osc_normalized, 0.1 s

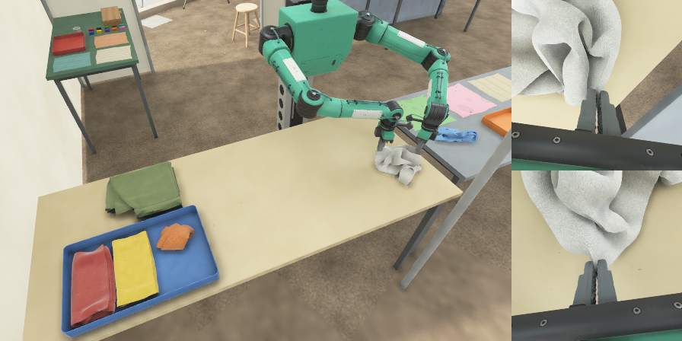R 569 126 869, 2 0 -100, 92 -39 2, 4. L 639 294 870, 1 -1 -100, -49 87 -1, 4. Base. Camera 1423 -797 1870, -66 23 -72, 34 94 -2

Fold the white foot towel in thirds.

[0.029, -0.047, 0.073, 0.003, -0.023, 0.049, 1.00, -0.006, -0.019, 0.072, -0.005, -0.008, 0.111, 1.00, 0.000, 0.000, 0.000]
